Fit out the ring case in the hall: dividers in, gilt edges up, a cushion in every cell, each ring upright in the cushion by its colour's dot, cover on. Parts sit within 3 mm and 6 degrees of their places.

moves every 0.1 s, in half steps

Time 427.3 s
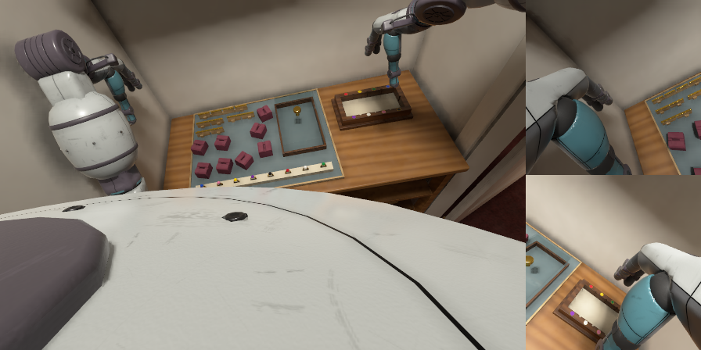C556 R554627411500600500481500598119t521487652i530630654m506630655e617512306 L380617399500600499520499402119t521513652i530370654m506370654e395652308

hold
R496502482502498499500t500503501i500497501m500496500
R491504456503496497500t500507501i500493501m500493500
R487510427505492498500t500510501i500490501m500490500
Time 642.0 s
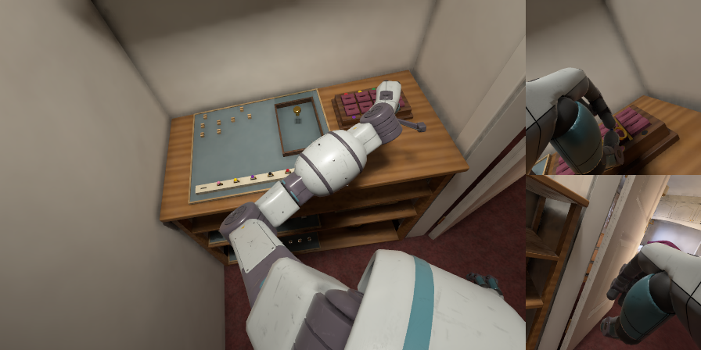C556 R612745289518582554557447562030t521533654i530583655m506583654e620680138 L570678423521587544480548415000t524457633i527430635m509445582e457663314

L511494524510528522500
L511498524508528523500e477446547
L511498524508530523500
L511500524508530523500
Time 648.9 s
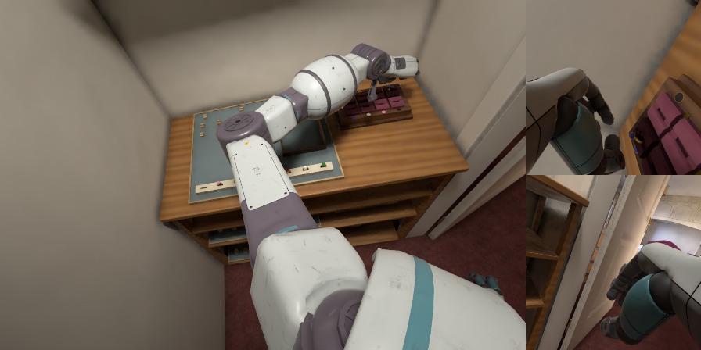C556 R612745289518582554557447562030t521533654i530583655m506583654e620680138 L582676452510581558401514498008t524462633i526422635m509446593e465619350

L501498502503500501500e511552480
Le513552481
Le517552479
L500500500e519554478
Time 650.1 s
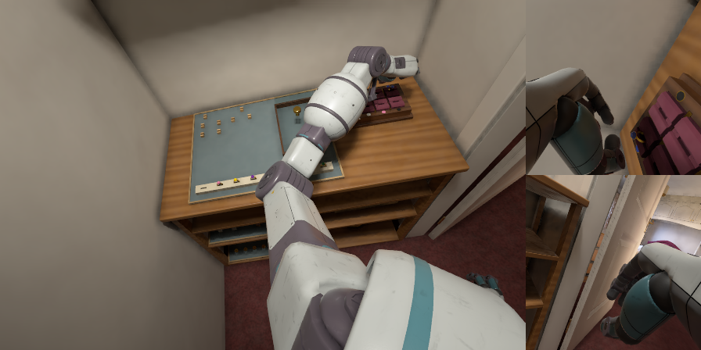C556 R612745289518582554557447562030t521533654i530583655m506583654e620680138 L582676452511580559401514498008t524462633i526422635m509446593e482652336

hold
L502500499
hold
hold
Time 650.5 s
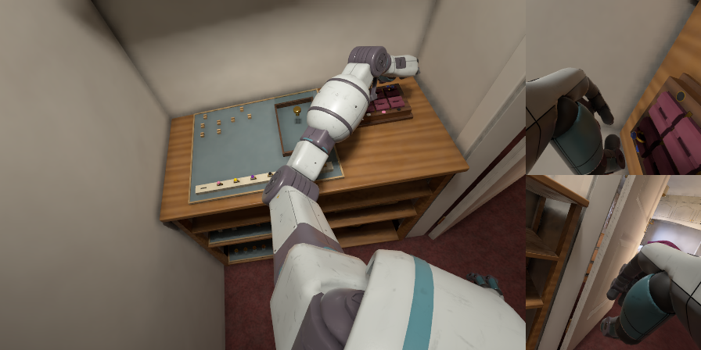C556 R612745289518582554557447562030t521533654i530583655m506583654e620680138 L582676452510580559401514498008t524462633i526422635m509446593e486654334

hold
hold
Lt501504505i499494507
Lt500517516i496479517
Lt501535520i495461518
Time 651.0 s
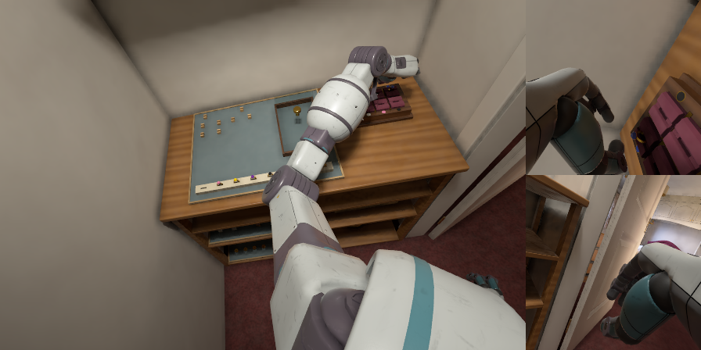C556 R612745289518582554557447562030t521533654i530583655m506583654e620680138 L582676452510580559401514498026t524473645i523406650m509446593e486654334

Lt499542513i497462509
Lt499533503i500473499
Lt497517498
Lt498507498
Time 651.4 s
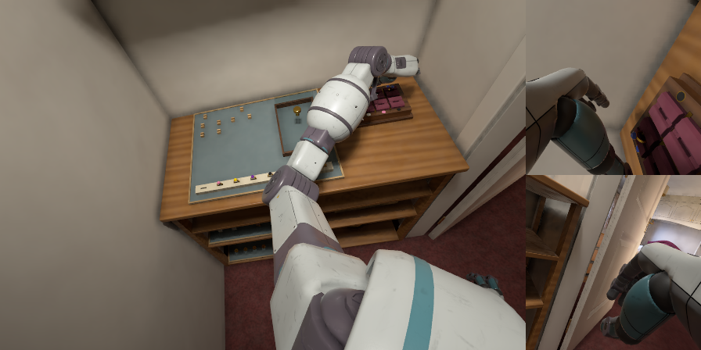C556 R612745289518582554557447562030t521533654i530583655m506583654e620680138 L582676452510580559401514498083t522512652i522371653m509446593e486654334

hold
hold
hold
hold
L477496488498494496500t500499500i500507502
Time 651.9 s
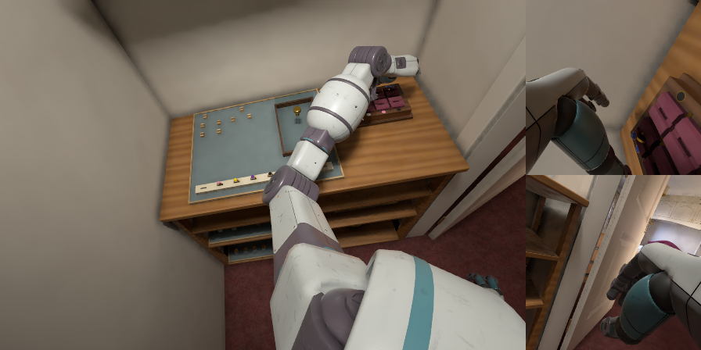C556 R612745289518582554557447562030t521533654i530583655m506583654e620680138 L582676452510580559401514497085t522514652i522371653m509446593e486654334

L451490474496486495500t500496501i500511502
L426486461495480494500t500493501i500513501e439526457
L414482455494476492500t499490501i499512500e433528449
L408484451491474491500t499489501i499510500e427526445
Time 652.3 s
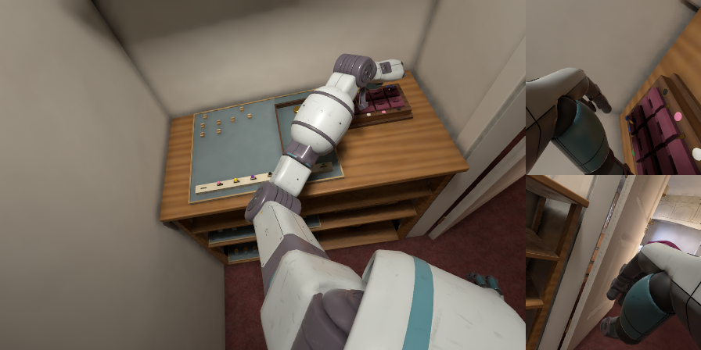C556 R612745289518582554557447562030t521533654i530583655m506583654e620680138 L565672443505582557404519481067t521505653i521388654m509446593e474659326

L408488451490474491500t500489500i500510500e429524444
L406490452490474493500t500489500i500510500e433522442
L406490452492474492500t500489500i500511500e436520439
L406492450492474492500t500490500i500511500e441518436
